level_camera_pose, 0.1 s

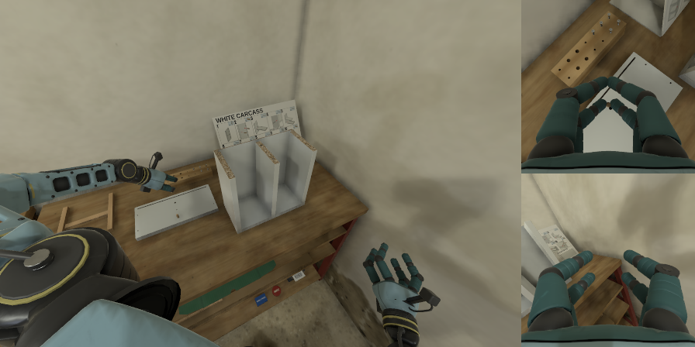R 330 497 226, 33 2 94, 90 30 -32, 40, tips 18 -28 131, 19 28 131, -19 28 131, -19 -28 131. L -346 548 537, 24 80 55, 91 1 -41, 0, tips 19 6 131, 19 -7 131, -19 -10 131, -19 11 131. Base. Head 34 43. Camera 656, 0 68 73, 100 0 0
R583624307533502594590530468040t500500500i500500500m500500500r500500500 L413637384524580555591501459000t500500500i500500500m500500500r500500500 B500500500 E500500

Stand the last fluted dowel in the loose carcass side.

R582624307533502594590530468040t500500499 L412643379533579551584500446000t500497499i500504498m500504499r500495498
